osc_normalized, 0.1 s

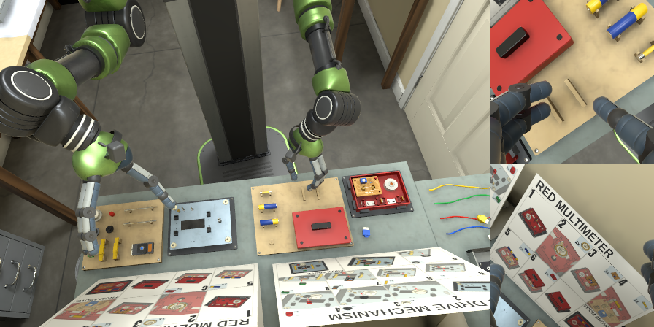R 523 -215 357, 78 15 -61, 51 -72 48, 126, tips 0 -75 146, 12 74 147, -12 74 147. L 389 131 66, 44 -12 -89, -72 -64 -27, 39, tips 0 29 145, 12 -27 147, -12 -28 147. Base. Camera 731 -19 845, -48 1 -88, 20 98 -10

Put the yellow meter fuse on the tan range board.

[0.000, 0.000, 0.000, 0.000, 0.000, 0.000, -1.00, 0.000, 0.000, 0.000, 0.000, 0.000, 0.000, 0.000, 0.000, 0.000, -0.031, -0.124, -0.009, -0.062, -0.055, 0.142, 0.38, 0.000, 0.000, 0.000, 0.000, 0.000, 0.000, 0.000, 0.000, 0.000, 0.000, 0.000, 0.000]
